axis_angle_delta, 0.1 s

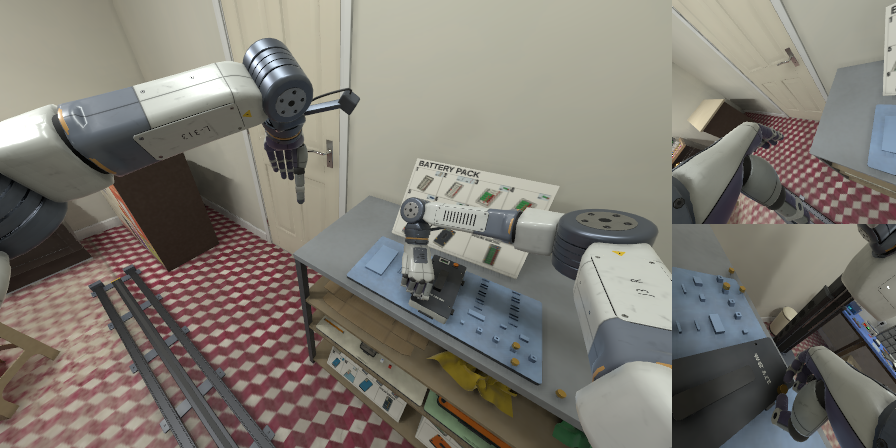R 475 -330 41, 0 1 -100, -96 30 1, 8, tips 17 31 106, 18 63 107, 6 44 74, -10 41 66, -21 39 60. L 589 -40 341, 0 0 -100, -100 0 0, 96, tips 15 12 123, 21 -106 124, 4 -106 125, -13 -107 122, -28 -104 102. Base. Camera 135 -20 557, 79 -18 -58, -23 -97 0

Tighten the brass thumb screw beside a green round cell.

right position: 0.0 0.0 0.0; rotation: -0.85 -0.06 -0.52 0.2; gripper: 0.6; thumb: 0.1 0.2 0.0; index: 0.0 -0.2 0.0; middle: 0.0 0.0 0.0; ring: 0.0 0.0 0.0; little: 0.0 0.0 0.0
left position: 0.0 0.0 0.0
